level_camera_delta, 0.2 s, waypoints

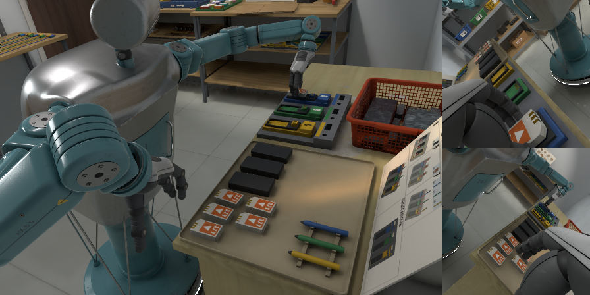R -132 365 389, -1 100 0, 33 0 95, 96, tips 15 -12 123, 21 106 124, 4 106 125. L 232 510 1155, 0 100 0, 46 0 89, 33, tips 15 -22 124, 21 -69 125, 4 -69 126. Base. Camera 1317, -5 54 84, 100 9 0

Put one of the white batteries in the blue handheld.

R500500500t500500500i500500500 L500505500500500500485t501480495i500512497m500508498 B500500500
